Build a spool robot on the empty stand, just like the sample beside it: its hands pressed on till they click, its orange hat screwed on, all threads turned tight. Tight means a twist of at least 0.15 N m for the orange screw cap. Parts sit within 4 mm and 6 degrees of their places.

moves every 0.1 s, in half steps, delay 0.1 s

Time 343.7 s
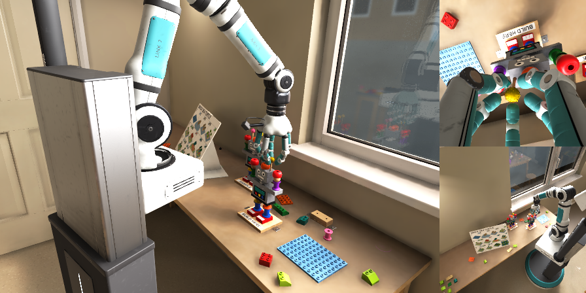C521 R546591471500600500562500579033t500476647i523493647m514520647r486520647l477492647e474464438

R498480499t500498500i501499500m501501500r499501500l499500500
R496458499500496500500t500495500i505498500m503504500r497504500l495499500
R479438495500484500500t500492500i508497500m505507500r495506500l492498500
R458426491500472500500t500490500i510497500m506509500r494508500l490497500
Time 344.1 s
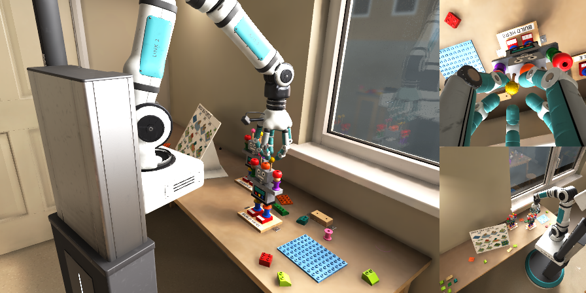C521 R545585472500600500559500580039t500472647i526491647m516522647r484522647l474492647e471463437

R442426490500468500500t500489500i511497500m507509500r493509500l489496500
R435436490500468500500t500489500i511497500m507510500r493510500l489496500
R446454490502474501500t500489500i511496500m507510500r493510500l488496500
R464470493501484503500t500489500i512496500m507510500r493510500l488496500
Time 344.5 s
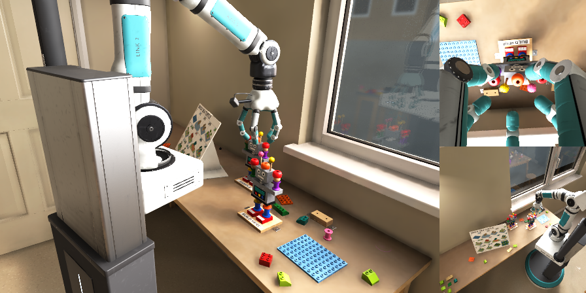C521 R532570470501600500539499592065t500459647i538488647m524533647r476533647l462488647e453461429

R482484498t500489500i512496500m507510500r493510500l488496500
Rt500489500i512496500m507510500r493510500l489496500
R501500498500500500500t500489500i511496500m507510500r493510500l489496500
Rt500490500i510497500m506508500r494508500l490497500
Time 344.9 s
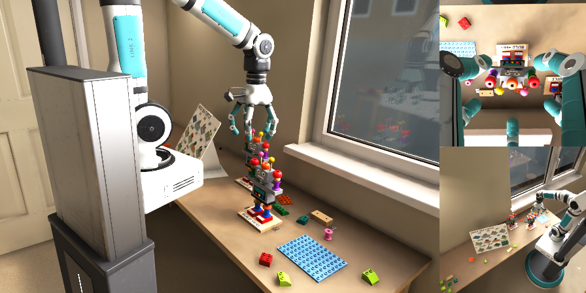C521 R529567469500600500535500594093t500445647i552483647m532544647r468544647l448483647e447462426

hold
hold
hold
hold
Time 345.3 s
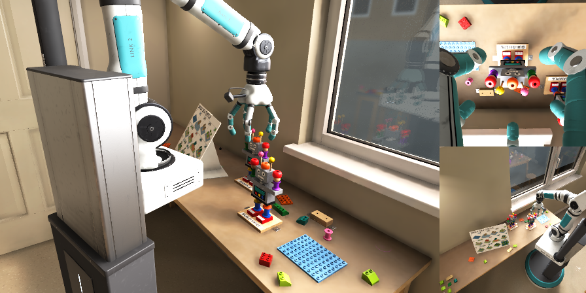C521 R529567469500600500535500594109t500437647i560481647m537550647r463550647l440481647e447462426

hold
hold
hold
hold
